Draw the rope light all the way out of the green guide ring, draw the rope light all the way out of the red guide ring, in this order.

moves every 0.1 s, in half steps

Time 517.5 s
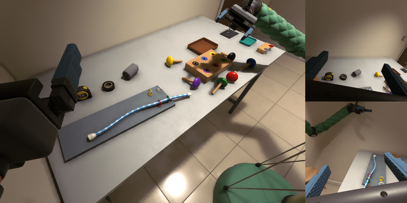C551 R577565395437507423425471559110e728608419 L461528290483507598598492518110e556590171

R503498501 L504496500
R498500497
R489502493501502497500
R472508484501504495500
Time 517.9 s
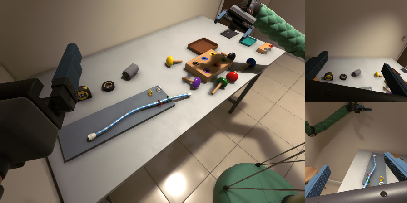C551 R575566394436508423425472560110e727608419 L461528290483507598598492518110e556590170

R453514475503506494500
R434522462504506491500
R422524458502508487500
R417528454504510486500
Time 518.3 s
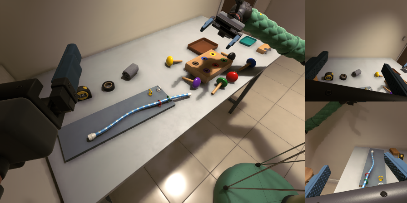C551 R559572387433514427426477563110e715609419 L461528290483507598598492518110e556590170

R417530454504510486500
R414532453504510486500
R414534453505512485500e415500485
R414534453505512485500
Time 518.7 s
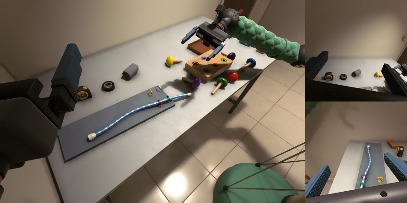C551 R540579377430524432428483568110e700608418 L461528290483507598598492518110e556590170

R415534455504510486500
R415536455504510486500
R415536455505510485500
R419536457505510485500
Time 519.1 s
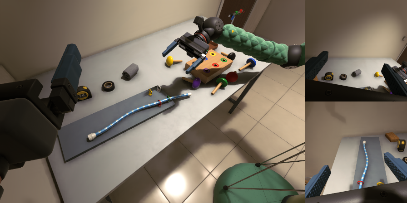C551 R521587367429533438431489572110e682607414 L461528290483507598598492518110e556590170

R418538455504512486500
R418540455504512486500e412496457
R420542454505510485500e413494454
R421542456505510485500e413490454
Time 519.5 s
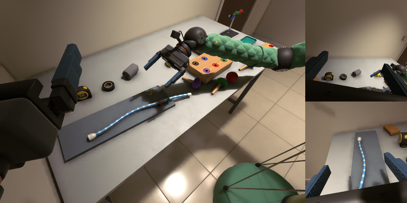C551 R502597357429542444436494576110e665606407 L461528290483507598598492518110e556590170

R422542458504510486500
R421546456504510486500
R424548457504512486500
R433550461505510488500
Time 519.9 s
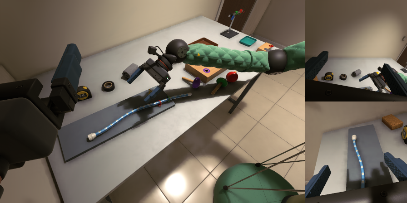C551 R485608348430551450441498581110e649604397 L461528290483507598598492518110e556590170

R443546466505508488500
R461534477504506491500
R477524485501506495500
R492512495
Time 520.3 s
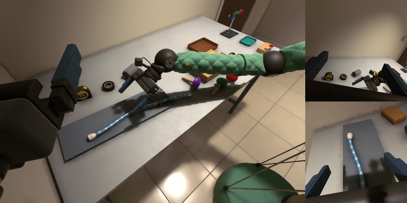C551 R477616344431555454445500583110e640601390 L461528290483507598598492518110e556590170

hold
L503496501
hold
hold
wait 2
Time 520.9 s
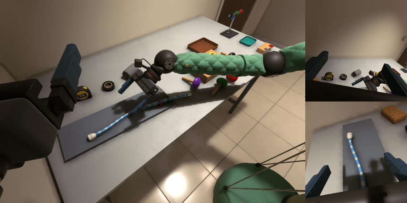C551 R477616344431555454445500583110e639601390 L461528290483507598598492518110e556590170

R504492502
hold
hold
hold
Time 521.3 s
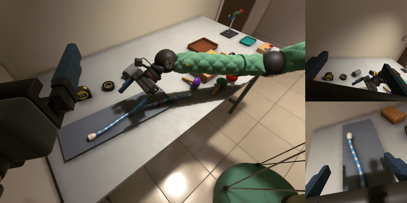C551 R477615344431555454445500583110e639601390 L461528290483507598598492518110e556590170

R501504497500500500460
R498514497500500500460
R496530493500498500460
R493546492502496499460e483502471
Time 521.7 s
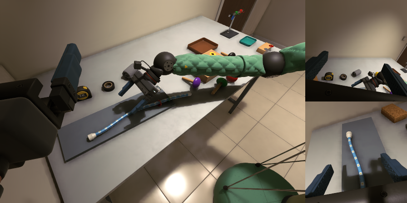C551 R476619343431555454444500583087e639602389 L461528290483507598598492518110e556590170

R495556496502498499460
R498556497500498500469
R502544499
R502532499
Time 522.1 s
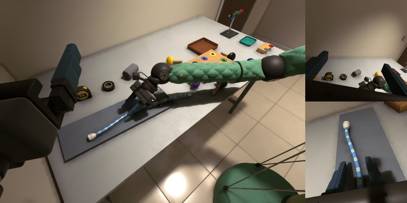C551 R475630342432556453443500582038e638603384 L461528290483507598598492518110e556590170

R503522501
R504514500 L504496500
hold
hold
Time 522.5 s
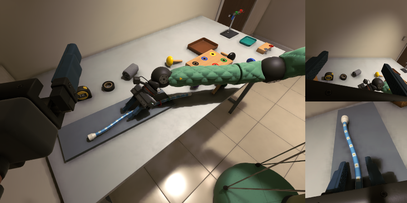C551 R475635342432556453443500582038e639604383 L461528290483507598598492518110e556590170

R503496501500500500462
hold
hold
hold
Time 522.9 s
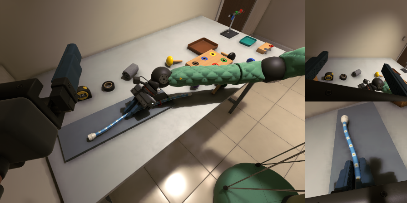C551 R475635342432556453443500582011e639604384 L461528290483507598598492518110e556590170

hold
hold
hold
hold
R491494493501500502500
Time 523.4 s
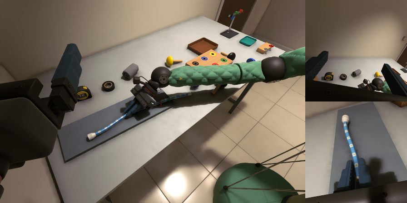C551 R475635342432556453443500582011e639604384 L461528290483507598598492518110e556590170

R480490486
R466480474
R453470463500502500500
R447458457500504500500
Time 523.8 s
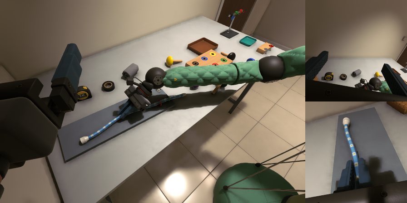C551 R467632338432556453443500582011e631600379 L461528290483507598598492518110e556590170

R449450456499504503500
R455440459499504503500
R461436461499504503500e448462459
R469430463499504503500e453466463
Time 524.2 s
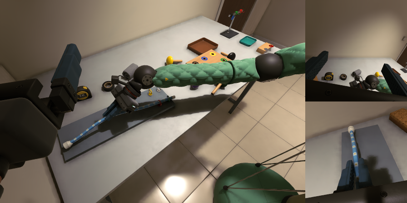C551 R456621329430555455445500584011e621593373 L461528290483507598598492518110e556589170

R477426460499506503500
R483426464
R488422460498504501500
R497422460498506501500
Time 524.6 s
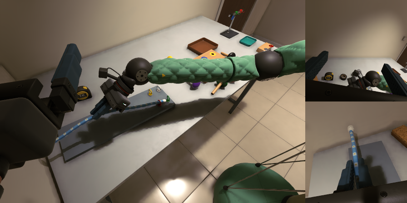C551 R452606320428554457448500586011e616588370 L461528290483507598598492518110e556589170

R505424458499506503500
R513426455499504503500e479474501
R522434450498504501500e482474508
R532450448e488482507
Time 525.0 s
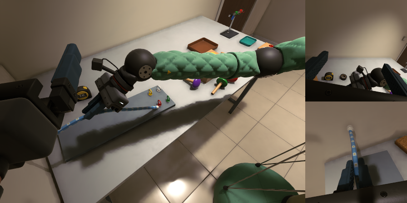C551 R453591311425553459452500588011e614585372 L461528290483507598598492518110e556589170

R538468447500502500500e493486511
R535482456e493488509
R525494471
R512498486
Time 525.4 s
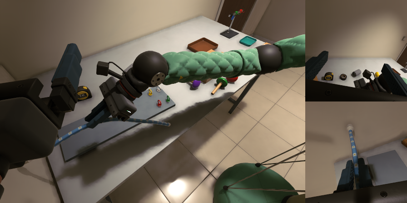C551 R459588302425553460453499588011e614585374 L461528290483507598598492518110e556589170

hold
hold
R504496500
hold
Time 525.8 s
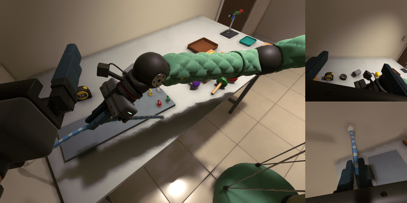C551 R460588301425553460453500588011e614585374 L461528290483507598598492518110e556589170

hold
hold
hold
hold
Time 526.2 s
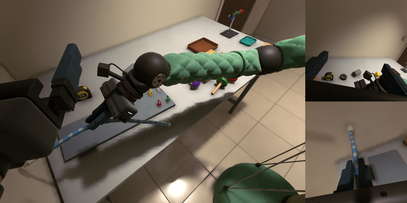C551 R460588301425553460453500588011e614585374 L461528290483507598598492518110e556589170

hold
hold
hold
hold
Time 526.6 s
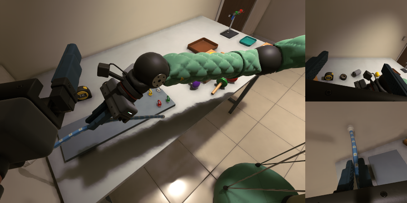C551 R460588301425553460453500588011e614585374 L461528290483507598598492518110e556589170

hold
hold
hold
hold
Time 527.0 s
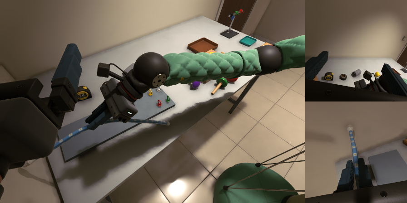C551 R460588301425553460453500588011e614585374 L461528290483507598598492518110e556589170

hold
hold
hold
hold
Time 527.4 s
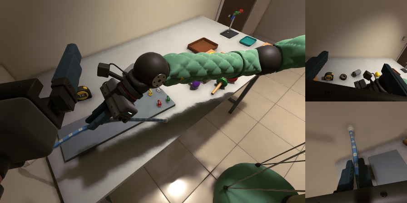C551 R460588301425553460453500588011e614585374 L461528290483507598598492518110e556589170

hold
R503504501
R503516501
R504536500
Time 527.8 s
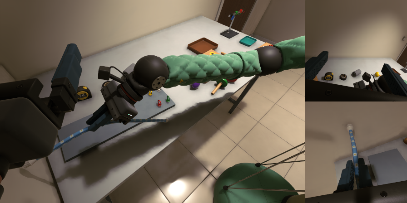C551 R460590301425553460453500588011e615586374 L461528290483507598598492518110e556589170

R505554501
R508572502
R508582502
R508586502
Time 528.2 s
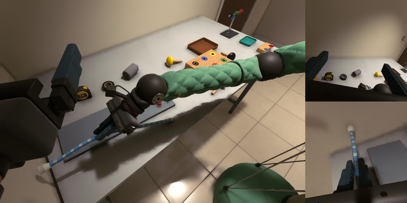C551 R460605301425553460452500588011e618591372 L461528290483507598598492518110e556589170

R509588504501500497500
R509586504
R508584502
R508576502
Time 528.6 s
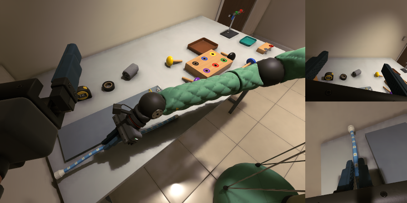C551 R461625302426554460452500588011e621596369 L461528290483507598598492518110e556589170

R506560503
R505546501
R504534500
R504524500
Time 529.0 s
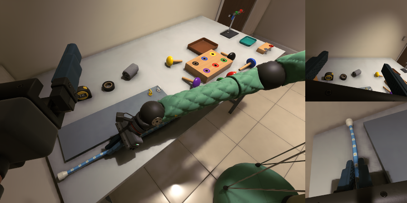C551 R462637302426554460452500588011e623598366 L461528290483507598598492518110e556589170

R503516501
R503506501
hold
hold
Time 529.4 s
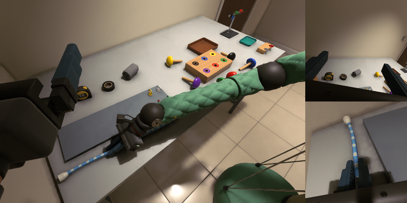C551 R462639302426554460453500588011e623598366 L461528290483507598598492518110e556589170

hold
R503496498500500500521
hold
hold
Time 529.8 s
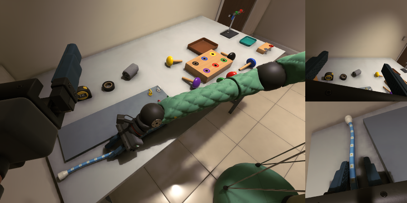C551 R462639302426554460453500588032e623598366 L461528290483507598598492518110e556589170

R503496501
hold
R504486500
R505474501
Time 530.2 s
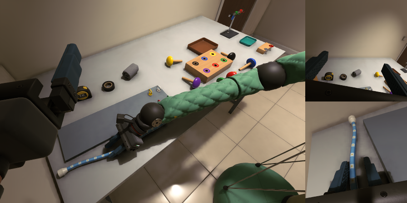C551 R462638302426554460453500588032e623598366 L461528290483507598598492518110e556589170

R512454505
R521434508500500500540
R535418516500500500540
R546410524500500500540
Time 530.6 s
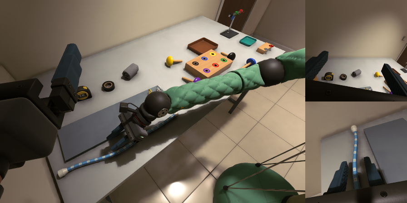C551 R467624305426554460453500588044e626598372 L461528290483507598598492518110e556589170

R551414528500500500540
R550426526500500500540
R539446519500500500538
R526466513
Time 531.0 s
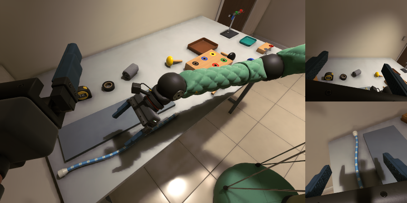C551 R476611310426554461453500588106e632600382 L461528290483507598598492518110e556589170

R515482505
hold
hold
hold
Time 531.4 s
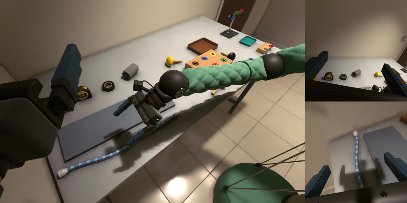C551 R477609310426554461453500588110e633600383 L461528290483507598598492518110e556589170

hold
hold
hold
hold
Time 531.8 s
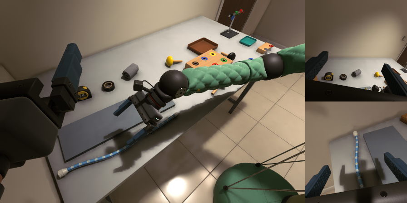C551 R477609310426554461453500588110e633600383 L461528290483507598598492518110e556589170

done
